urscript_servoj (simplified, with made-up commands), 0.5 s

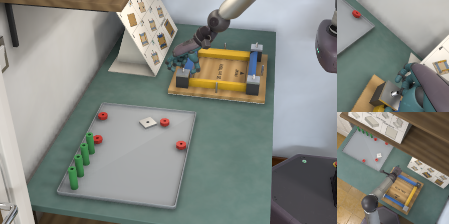R joints -35 49 -24 97 53 3 -28, 617 145 871, 1 -2 -100, 100 -2 1, 34, tips 15 13 110, 16 81 111, 6 43 74, -10 41 64, -21 39 59. Torso joints 703. Base. Camera 414 1660 1755, 14 -81 -57, -99 -17 0
servoj([-0.6175, 0.8579, -0.4271, 1.7002, 0.9330, 0.0463, -0.4824])
rq_move(164)
set_thumb([0.015, 0.013, 0.110])
set_index([0.016, 0.081, 0.111])
set_middle([0.006, 0.043, 0.074])
set_ring([-0.010, 0.041, 0.064])
set_little([-0.021, 0.039, 0.059])
set_torso([0.703])
set_base([0.000, 0.000, 0.0000])

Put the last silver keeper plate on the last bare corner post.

servoj([-0.6818, 0.8707, -0.4610, 1.5173, 0.8538, 0.2368, -0.5225])
rq_move(162)
set_thumb([0.015, 0.013, 0.111])
set_index([0.015, 0.082, 0.112])
set_middle([0.006, 0.044, 0.075])
set_ring([-0.010, 0.041, 0.065])
set_little([-0.021, 0.039, 0.060])
